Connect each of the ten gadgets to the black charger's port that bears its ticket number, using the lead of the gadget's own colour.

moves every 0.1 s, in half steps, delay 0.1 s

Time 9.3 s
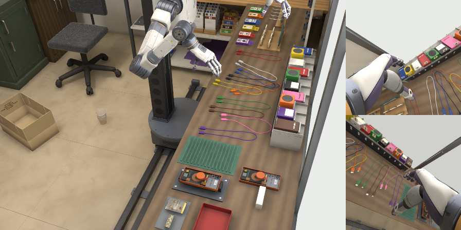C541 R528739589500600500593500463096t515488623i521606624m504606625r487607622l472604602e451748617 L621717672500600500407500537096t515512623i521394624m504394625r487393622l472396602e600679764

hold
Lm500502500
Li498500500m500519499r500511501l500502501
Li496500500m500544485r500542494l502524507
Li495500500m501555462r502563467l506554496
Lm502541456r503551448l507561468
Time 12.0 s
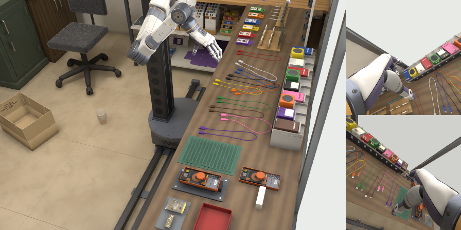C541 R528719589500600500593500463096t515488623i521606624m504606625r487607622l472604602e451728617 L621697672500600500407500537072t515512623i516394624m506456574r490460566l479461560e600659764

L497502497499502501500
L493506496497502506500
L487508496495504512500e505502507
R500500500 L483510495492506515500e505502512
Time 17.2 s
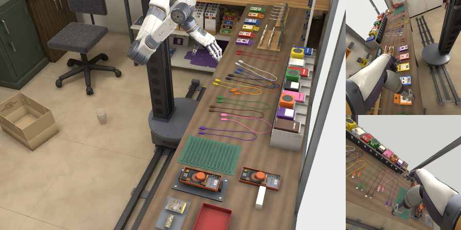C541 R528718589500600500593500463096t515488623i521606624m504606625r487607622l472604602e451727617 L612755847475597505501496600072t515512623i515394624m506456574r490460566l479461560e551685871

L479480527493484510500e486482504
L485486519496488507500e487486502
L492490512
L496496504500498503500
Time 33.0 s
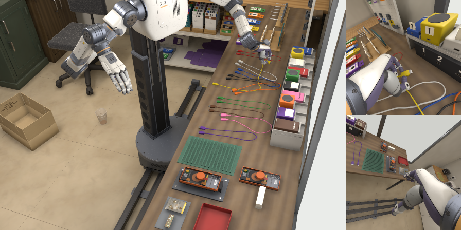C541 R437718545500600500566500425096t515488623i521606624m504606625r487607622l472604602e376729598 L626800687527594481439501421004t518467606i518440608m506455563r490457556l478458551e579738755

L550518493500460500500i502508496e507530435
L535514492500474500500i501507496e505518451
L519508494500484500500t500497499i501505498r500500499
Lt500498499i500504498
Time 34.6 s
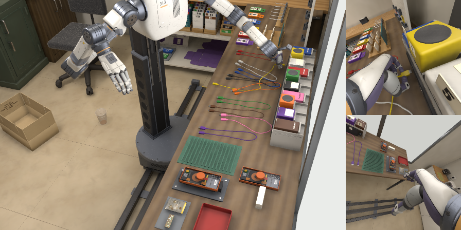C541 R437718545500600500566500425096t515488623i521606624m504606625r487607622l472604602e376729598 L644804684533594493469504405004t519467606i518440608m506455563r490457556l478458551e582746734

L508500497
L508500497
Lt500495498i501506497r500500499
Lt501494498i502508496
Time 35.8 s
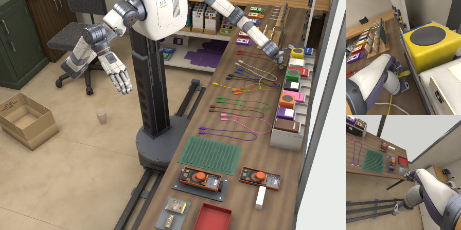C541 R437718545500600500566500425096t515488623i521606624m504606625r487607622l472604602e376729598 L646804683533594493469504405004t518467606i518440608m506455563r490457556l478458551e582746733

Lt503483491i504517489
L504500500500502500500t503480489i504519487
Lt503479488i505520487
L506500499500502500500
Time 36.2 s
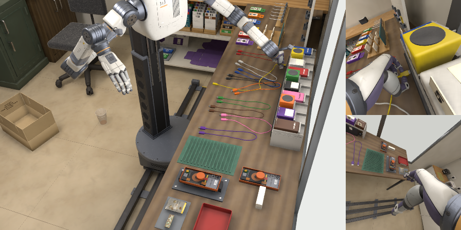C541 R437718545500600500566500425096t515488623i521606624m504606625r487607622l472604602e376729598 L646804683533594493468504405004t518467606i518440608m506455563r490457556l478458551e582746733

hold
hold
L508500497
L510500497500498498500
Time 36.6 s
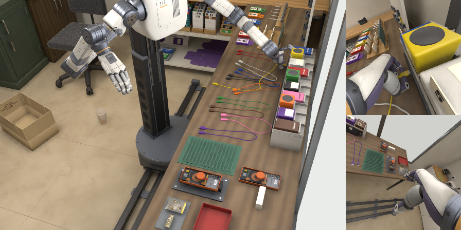C541 R437718545500600500566500425096t515488623i521606624m504606625r487607622l472604602e376729598 L646804683533594493467504406004t518467606i518440608m506455563r490457556l478458551e582746733

L512500497
L514500495500498500500
L516498494
L516498494500498500500
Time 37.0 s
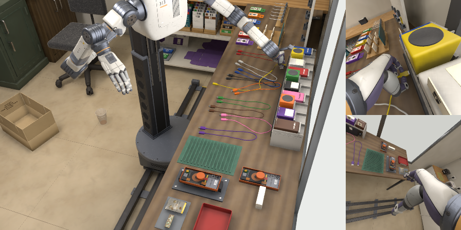C541 R437718545500600500566500425096t515488623i521606624m504606625r487607622l472604602e376729598 L647804683533594493468504405004t516467606i518440608m506455563r490457556l478458551e582746732

L516498494
L516498494500498500500
L518498494500498498500
L518498494500496498500
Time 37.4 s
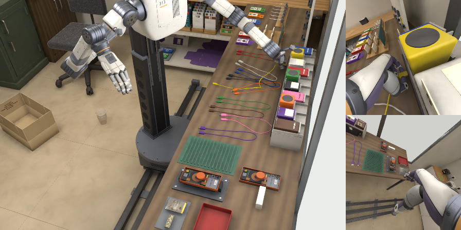C541 R437718545500600500566500425096t515488623i521606624m504606625r487607622l472604602e376729598 L648804683533594494469505405003t515466606i518440608m506455563r490457556l478458551e583746731

L517498492
hold
L516496494
hold
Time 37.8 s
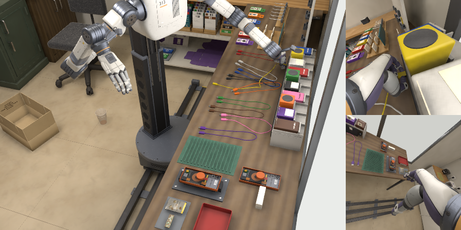C541 R437718545500600500566500425096t515488623i521606624m504606625r487607622l472604602e376729598 L648805682533594495471505404003t515466605i518440608m506455563r490457556l478458551e583747729

hold
hold
L506498497t503487493i503515491
L502500498t501497499i501504499
L500500500t500502500i500499500
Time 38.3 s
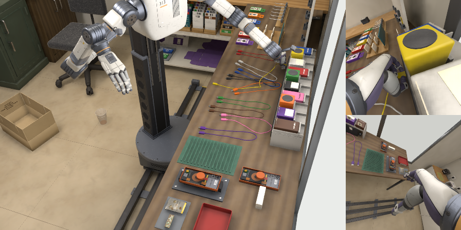C541 R437718545500600500566500425096t515488623i521606624m504606625r487607622l472604602e376729598 L649805682534594495471505404003t516466605i518440609m506455563r490457556l478458551e583747729

L496500500t499504500i499496500
L484502506494500503500i499496499
L475504511490500503500i499498500
L471506513i499498500m500500501r500500501e495498529
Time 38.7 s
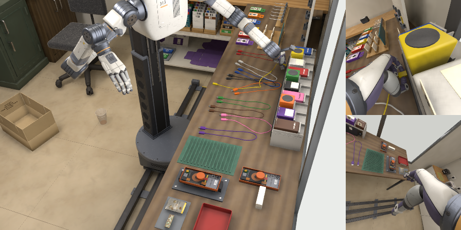C541 R437718545500600500566500425096t515488623i521606624m504606625r487607622l472604602e376729598 L647805683533594493471503404008t515469606i518437609m506455563r490457556l478458551e582747731

L475506509t501500501i500499500m500501505r500501502l500500503
L484504506m500500506r500502506l501502505
Lt502500500m500500506r500501504l501503504
Lt501500500m500500506r500503504l501502504
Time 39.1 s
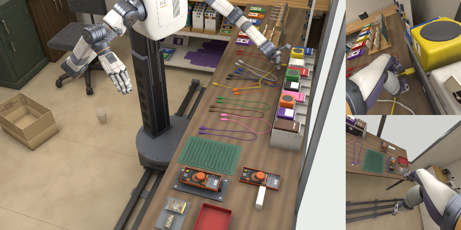C541 R437718545500600500566500425096t515488623i521606624m504606625r487607622l472604602e376729598 L642806684533594490471500404009t516470606i518435608m506456567r490458559l478459554e581747736

Lt501500500m500501505r500502503l500500503
Li500501499r500501503
Lt501495500i501506499m500500502r500499504l500500502
L502500498i500505500
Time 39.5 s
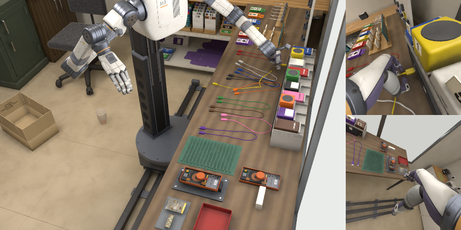C541 R437718545500600500566500425096t515488623i521606624m504606625r487607622l472604602e376729598 L642806685533594490471500404009t517470606i518435608m506457573r490461563l478460558e581747736

Lt500496500i500505500
Li501505500
Li501505500
Lt500499500i501505500
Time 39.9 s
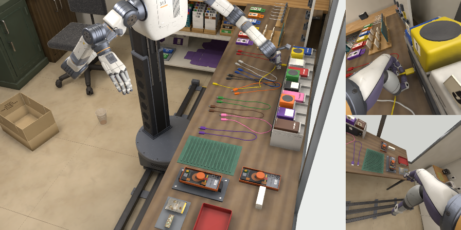C541 R437718545500600500566500425096t515488623i521606624m504606625r487607622l472604602e376729598 L643806684533594490471500404001t518465606i518442608m506457574r490460566l478461559e581747736

L502500500t500498500i500505500
L504500500t500497500i500505499
L506500497t500496500i500505499
L508500495t500500499i500501499
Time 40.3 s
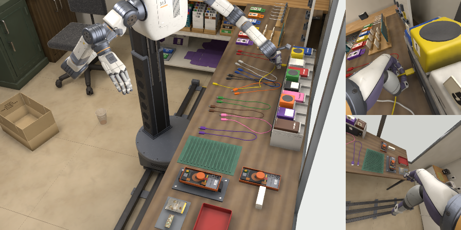C541 R437718545500600500566500425096t515488623i521606624m504606625r487607622l472604602e376729598 L643806684533594490471500404000t517464607i519447608m506456574r490460566l478461559e581747736

L508500495t501497498i501504498m500500499r500500498l501500499
L510498495t501494497i501507496m500500497r500500497l501500497
L512498495t502493497i502508496
L513496493m500500497r500500497
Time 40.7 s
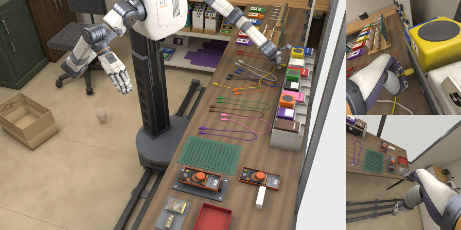C541 R437718545500600500566500425096t515488623i521606624m504606625r487607622l472604602e376729598 L643806684533594491471501404000t517463606i519448608m506456573r490460565l479461558e581747735

L515496492m500500497r500500497l501500498
L519496488498500498500m500500497l501499498
L521494486t500494497i498505497m500500497r500500497l500499498
Lm500500497l500500498
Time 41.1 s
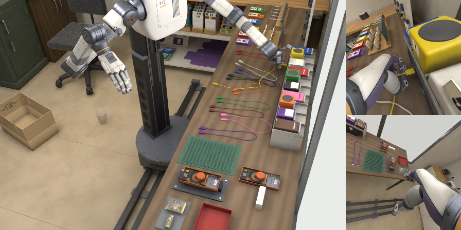C541 R437718546500600500566500425096t515488623i521606624m504606625r487607622l472604602e376729598 L643807685533594491472501404000t518461606i522451606m506456569r490460561l479460555e581747735

Li499506497m500500497r500499497l500500498
Lt502494497m500500497l500499498
Lm500500497r500499498l500499498
L513490491
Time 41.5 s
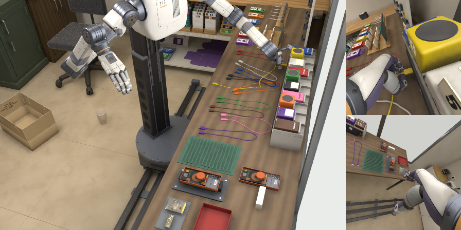C541 R437718545500600500566500425096t515488623i521606624m504606625r487607622l472604602e376729598 L644807684533594491472501404000t517459605i521450608m507456565r490459558l479460553e581747734

L507490493t501499499i498502497m500500501r500500501l501501501
L501490494t501507501i497493499m500500506r500500504l501501504
L500492496t501512501i497486500m500502508r500501508l500502507
Lt501512502i498485500m500501506
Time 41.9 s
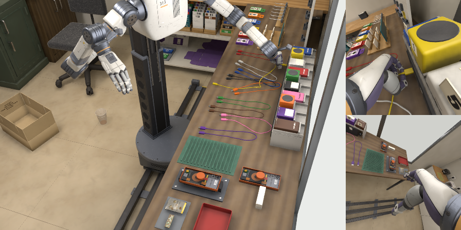C541 R437718545500600500566500425096t515488623i521606624m504606625r487607622l472604602e376729598 L644806684533594490472500404000t517461605i519447608m507456566r490459559l479460553e581747735

Lt500508501i498488500m500500502
L498496500i499495500m500499503l500500502
L496488502t500501500i499500500r500500501
L492480503500502500500i500502500
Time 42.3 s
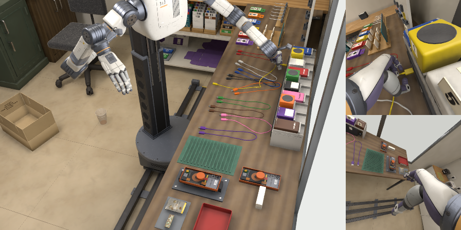C541 R437718545500600500566500425096t515488623i521606624m504606625r487607622l472604602e376729598 L644805684533594490471500404013t518473607i517432608m507457572r490460565l478461559e581747735

L485476508500508500500
L477476512500516500500
L470472521502530502500
L463468530502546502500e503442592
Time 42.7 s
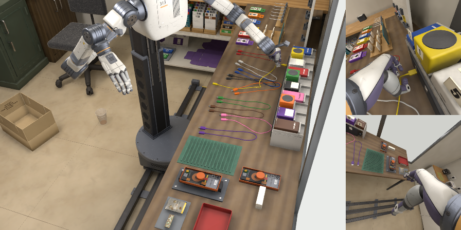C541 R437718545500600500566500425096t515488623i521606624m504606625r487607622l472604602e376729598 L641801685533594488466500406013t518473607i517434608m507457574r490460566l478461560e581745740

L456468543500562502500e506406616
L451468551500574502500e511366624
L453472553500578502500e519330605
L459476550500578502500
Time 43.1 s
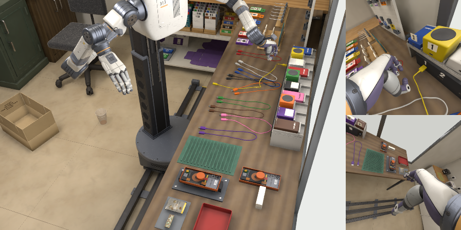C541 R437718545500600500566500425096t515488623i521606624m504606625r487607622l472604602e376729598 L632794693525594478431501428012t518473607i517434608m507457574r490460566l478461560e582727762

L462482546502578502500
L462486544502580502500
L464488546502580502500
L465490550502580502500e498392482
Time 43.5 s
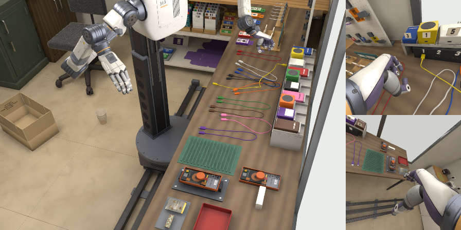C541 R437718545500600500566500425096t515488623i521606624m504606625r487607622l472604602e376729598 L623790702509595469403502476012t518473607i517434608m507457574r490460566l478461560e590686767

L472494543502566502500e481444510
L481498530500542502500e480476520
L490500519500526502500e487492513
L495500511500520500500e489496513
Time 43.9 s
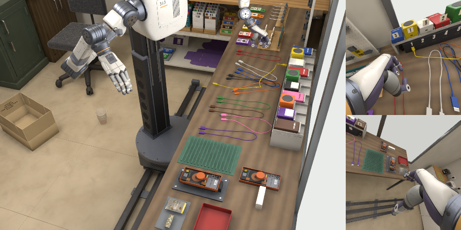C541 R437718545500600500566500425096t515488623i521606624m504606625r487607622l472604602e376729598 L616789711494595469402501521012t518473607i517434608m507457574r490460566l478461560e588671766

L495500509500518500500e487500515
L493500509500518500500e482504522
L493498511500518500500e477506528
L493498513500520500500e469512535
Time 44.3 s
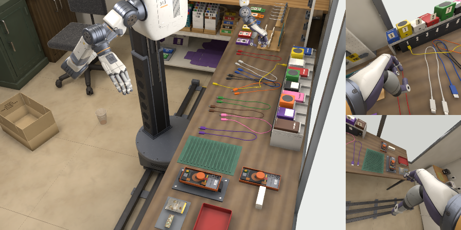C541 R437718545500600500566500425096t515488623i521606624m504606625r487607622l472604602e376729598 L615789713490595471406500535012t518473607i517434608m507457574r490460566l478461560e585670770

L493500511500520500500e464516542
L495500509500518500500e464520538
L497500508500514500500e464524538
L495500507500514500500e463526534
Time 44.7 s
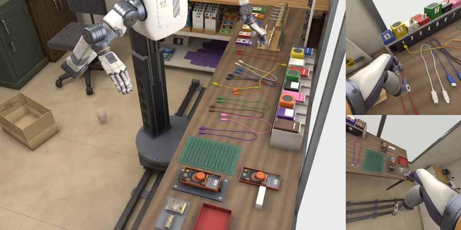C541 R437718545500600500566500425096t515488623i521606624m504606625r487607622l472604602e376729598 L613789715486595473412500547012t518473607i517434608m507457574r490460566l478461560e578674778

L497498508500514498500
L497498508500512498500
L495500507500512500500
L495502507502512500500
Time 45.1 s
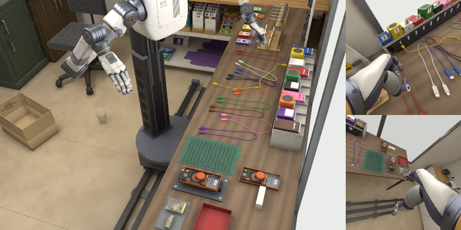C541 R437718545500600500566500425096t515488623i521606624m504606625r487607622l472604602e376729598 L612789717484595475417501555012t518473607i517434608m507457574r490460566l478461560e570680786

L496500504500514500500
L496500504500514500500
L496500502498514500500
L494502505500512500500
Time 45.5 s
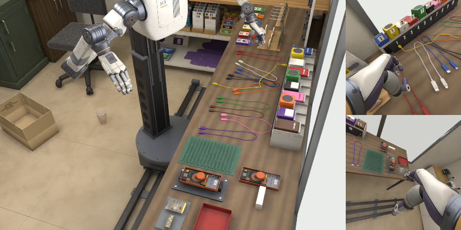C541 R437718545500600500566500425096t515488623i521606624m504606625r487607622l472604602e376729598 L611789719482596477422500563012t518473607i517434608m507457574r490460566l478461560e560690792

L495500507500512500500
L495500509500512500500
L491502515500526500500
L481506528502554500500
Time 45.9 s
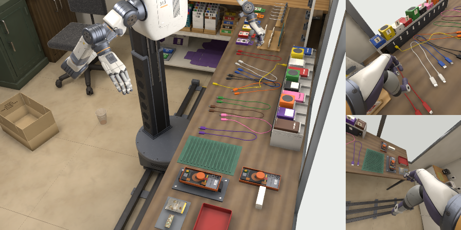C541 R437718545500600500566500425096t515488623i521606624m504606625r487607622l472604602e376729598 L610789720479595479428500570012t518473607i517434608m507457574r490460566l478461560e556695793

L474512539500576500500
L472516543500586500500e517540486
L474522541500588498500e534524480
L474528539502586498500e548512475
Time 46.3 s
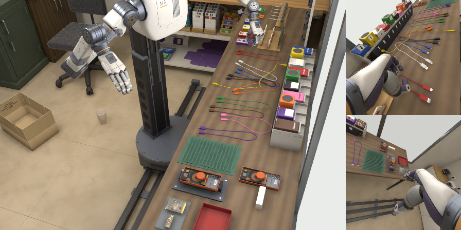C541 R437718545500600500566500425096t515488623i521606624m504606625r487607622l472604602e376729598 L605792728473596491468500595012t518473607i517434608m507457574r490460566l478461560e555704793

L477532534502578500500e575478464
L485534528502564500500e603434447
L490534517500548500500e610428435
L493532507500532500500e584456439
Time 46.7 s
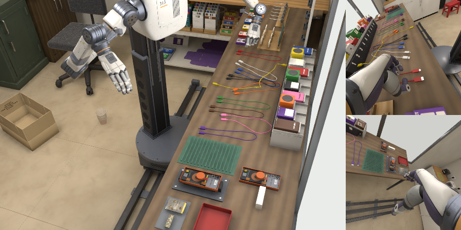C541 R437718545500600500566500425096t515488623i521606624m504606625r487607622l472604602e376729598 L600798735473596507522500598012t518473607i517434608m507457574r490460566l478461560e570699786

L496526502500522500500e554482454
L498514502e526494475
hold
hold
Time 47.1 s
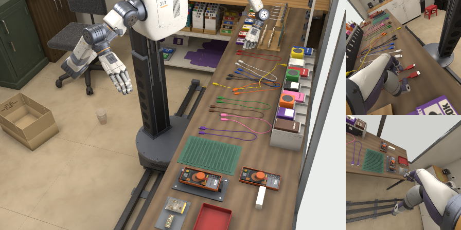C541 R437718545500600500566500425096t515488623i521606624m504606625r487607622l472604602e376729598 L599803737474596511539500592012t518473607i517434608m507457574r490460566l478461560e582693776

hold
hold
L486512501503502506500
L473526507505502512500
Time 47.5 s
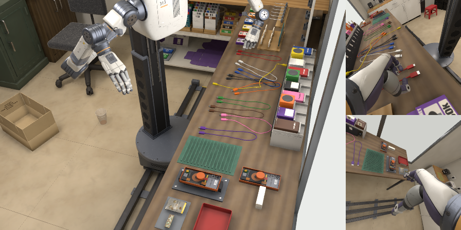C541 R437718545500600500566500425096t515488623i521606624m504606625r487607622l472604602e376729598 L599803737474596511538500592012t518473607i517434608m507457574r490460566l478461560e582693776

L473530509
L481528508502500504500
L488522505
L494516503
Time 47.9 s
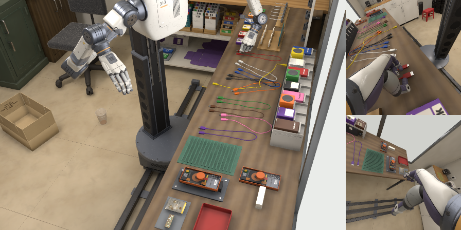C541 R437718545500600500566500425096t515488623i521606624m504606625r487607622l472604602e376729598 L594809738469594514539499592012t518473607i517434608m507457574r490460566l478461560e588693770

L498510502
L500506504
L503504508500500500500
L505504512
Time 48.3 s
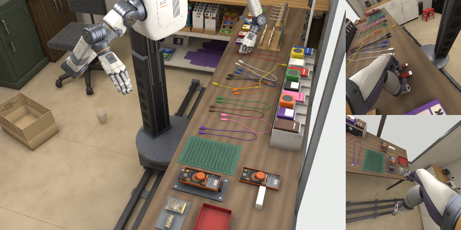C541 R437718545500600500566500425096t515488623i521606624m504606625r487607622l472604602e376729598 L593811739469594514539500592012t518473607i517434607m507457574r490460566l478461560e589694767

L507502513e496502502
L506502516e494502505
L506502518i500500501e496502502
L506502516e498500498
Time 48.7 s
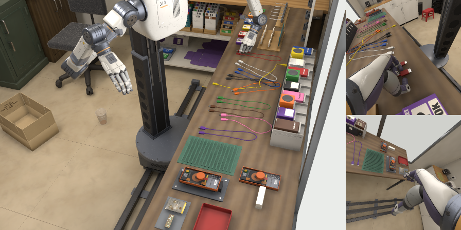C541 R437718545500600500566500425096t515488623i521606624m504606625r487607622l472604602e376729598 L595811741469594513539500592013t518473607i517433608m507457574r490460566l478461560e589694768

L505504510e502502496
L502508504e501504494
L502508500e503508494
L500508500i500500499e502506496
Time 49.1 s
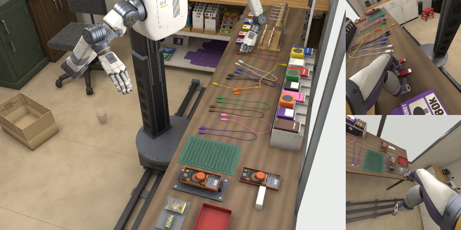C541 R437718545500600500566500425096t515488623i521606624m504606625r487607622l472604602e376729598 L595812743469594514539500592012t518473607i517434608m507457574r490460566l478461560e590695767

hold
Lt499499500
hold
hold
Lt499495500i500504500
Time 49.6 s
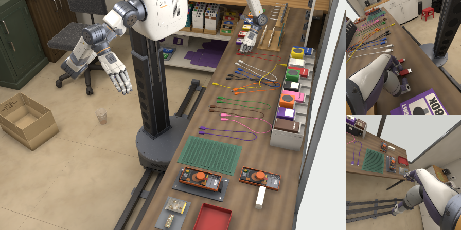C541 R437718545500600500566500425096t515488623i521606624m504606625r487607622l472604602e376729598 L595812743469594514539499592012t518473606i517433607m507457574r490460566l478461560e590696767

hold
L502502500t500496500i501504500
Li501504501
Lt500499501i501504501
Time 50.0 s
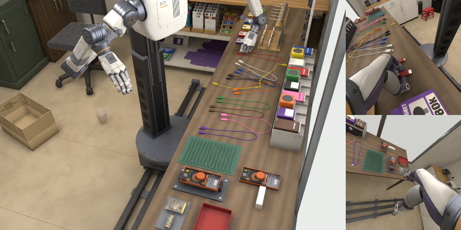C541 R437718545500600500566500425096t515488623i521606624m504606625r487607622l472604602e376729598 L595812743469594514539499592006t518469606i518437607m507457574r490460566l478461560e590696767

L500504500t499502501i500504501
Lt499502500i499500500
L500504502t500498498i500502498m500500499r500499499l500500499
L500502502t500494497i500504497m500500497r500500497l501500497
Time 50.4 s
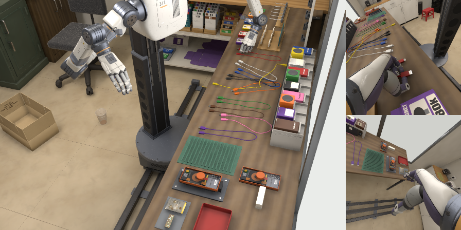C541 R437718545500600500566500425096t515488623i521606624m504606625r487607622l472604602e376729598 L595812743469594514539500592006t518469606i518440608m507457574r490460566l478461560e590696767

Lt500493497i501506497
L500502500t500494498m500500497r500500497l501499497
Li501506498m500500497r500500497l501499497
L500504500t500494498i501507498m500500497
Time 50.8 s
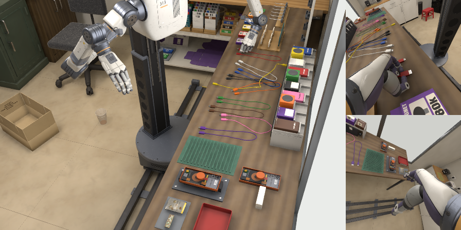C541 R437718545500600500566500425096t515488623i521606624m504606625r487607622l472604602e376729598 L595812743469594514539500592004t518467605i518440607m507457570r490460563l479461556e590696767

Lm500500497r500500497l500500498
Lm500500497r500500497l500500498
Lm500500497l500500498
Lm500500497r499499498l500499498
